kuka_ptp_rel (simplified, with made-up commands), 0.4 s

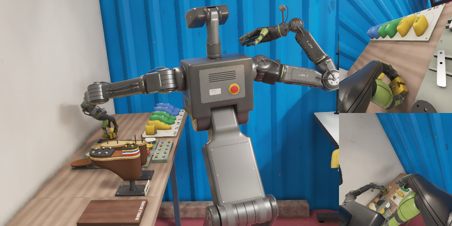R joints 131 117 -57 139 -21 71 -116, 130 -205 486, -11 91 -40, 98 16 8, 96, tips 15 -12 123, 21 106 124, 4 106 125, -13 107 122, -28 104 102. L joints 71 73 -94 65 135 -56 -82, 460 487 26, 0 0 -100, -60 80 0, 37, tips 15 -21 124, 24 -73 125, 7 -74 125, -10 -42 56, -22 -42 51. Torso joints 459. Base. Camera -1520 502 694, 94 -17 -29, -20 -97 -9

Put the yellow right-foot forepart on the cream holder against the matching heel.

R: PTP_REL {A1 0.08, A2 0.23, A3 -0.19, A4 0.15, A5 0.03, A6 0.01, A7 -0.17}
L: PTP_REL {A1 1.04, A2 -3.96, A3 -0.27, A4 -1.80, A5 -0.77, A6 -8.47, A7 -9.88}
L: GRIP(22.4)
SET_torso({t1 1.1})
